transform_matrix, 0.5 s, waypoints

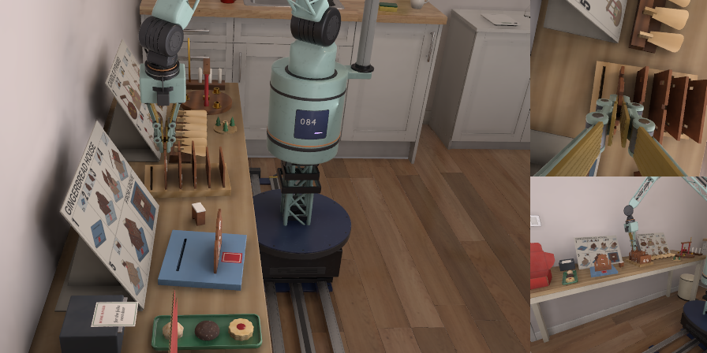R 578 -520 141, -18 -1 -98, -5 100 0, 5. Base. Camera 2137 -440 944, -86 12 -50, 10 99 6
matrix: -0.983 -0.049 -0.176 0.578 -0.048 0.999 -0.007 -0.520 0.177 0.001 -0.984 0.141; gripper: 0.005
base: 0.000 0.000 0.000

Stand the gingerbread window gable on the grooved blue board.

matrix: -0.988 -0.080 -0.135 0.602 -0.075 0.996 -0.039 -0.516 0.138 -0.028 -0.990 0.198; gripper: 0.000
